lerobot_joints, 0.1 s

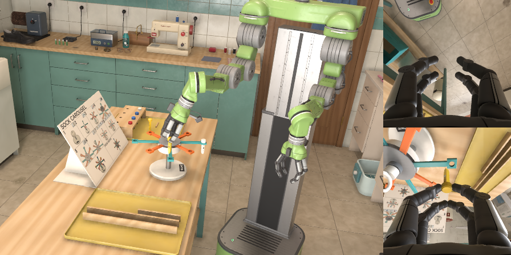R joints -2 25 55 26 17 -114 1, 688 -264 1105, 23 -34 -91, 82 57 0, 16, tips 18 -16 146, 18 16 146, -18 6 143, -18 -5 142. L joints 0 -20 90 29 42 -122 -63, 505 196 1002, 0 0 -100, 27 96 0, 35, tips 18 26 147, 18 -25 147, -18 -26 147, -18 26 147. Torso joints 840. Base. Camera 1868 487 1809, -79 -43 -43, -50 86 7
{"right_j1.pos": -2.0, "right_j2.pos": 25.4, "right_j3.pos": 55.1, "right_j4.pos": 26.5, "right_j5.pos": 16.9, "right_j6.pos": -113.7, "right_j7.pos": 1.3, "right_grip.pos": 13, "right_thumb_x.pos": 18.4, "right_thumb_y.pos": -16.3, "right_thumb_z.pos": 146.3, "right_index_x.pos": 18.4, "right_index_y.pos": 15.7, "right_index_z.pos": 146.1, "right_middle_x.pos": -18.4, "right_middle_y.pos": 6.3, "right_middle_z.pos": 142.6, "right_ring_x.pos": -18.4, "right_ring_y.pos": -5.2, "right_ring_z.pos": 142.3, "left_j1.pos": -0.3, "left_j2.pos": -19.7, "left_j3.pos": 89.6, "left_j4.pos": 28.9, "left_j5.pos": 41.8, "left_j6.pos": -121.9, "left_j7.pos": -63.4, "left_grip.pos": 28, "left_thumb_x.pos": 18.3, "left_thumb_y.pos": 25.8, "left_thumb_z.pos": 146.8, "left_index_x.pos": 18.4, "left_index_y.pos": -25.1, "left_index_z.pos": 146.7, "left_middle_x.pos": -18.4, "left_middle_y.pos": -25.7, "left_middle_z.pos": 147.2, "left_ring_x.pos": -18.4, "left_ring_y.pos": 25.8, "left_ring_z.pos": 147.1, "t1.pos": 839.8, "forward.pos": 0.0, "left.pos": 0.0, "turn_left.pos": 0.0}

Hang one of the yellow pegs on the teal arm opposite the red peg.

{"right_j1.pos": -3.1, "right_j2.pos": 27.3, "right_j3.pos": 53.1, "right_j4.pos": 25.6, "right_j5.pos": 16.2, "right_j6.pos": -112.2, "right_j7.pos": 1.4, "right_grip.pos": 1, "right_thumb_x.pos": 18.4, "right_thumb_y.pos": -1.7, "right_thumb_z.pos": 140.4, "right_index_x.pos": 18.4, "right_index_y.pos": -3.3, "right_index_z.pos": 138.2, "right_middle_x.pos": -18.4, "right_middle_y.pos": -2.4, "right_middle_z.pos": 138.7, "right_ring_x.pos": -18.4, "right_ring_y.pos": 3.3, "right_ring_z.pos": 138.4, "left_j1.pos": -0.3, "left_j2.pos": -19.8, "left_j3.pos": 89.8, "left_j4.pos": 28.9, "left_j5.pos": 41.9, "left_j6.pos": -122.0, "left_j7.pos": -63.3, "left_grip.pos": 28, "left_thumb_x.pos": 18.3, "left_thumb_y.pos": 25.8, "left_thumb_z.pos": 146.8, "left_index_x.pos": 18.4, "left_index_y.pos": -25.2, "left_index_z.pos": 146.6, "left_middle_x.pos": -18.4, "left_middle_y.pos": -25.8, "left_middle_z.pos": 147.1, "left_ring_x.pos": -18.4, "left_ring_y.pos": 25.8, "left_ring_z.pos": 147.1, "t1.pos": 839.8, "forward.pos": -0.2, "left.pos": 0.0, "turn_left.pos": 0.0}
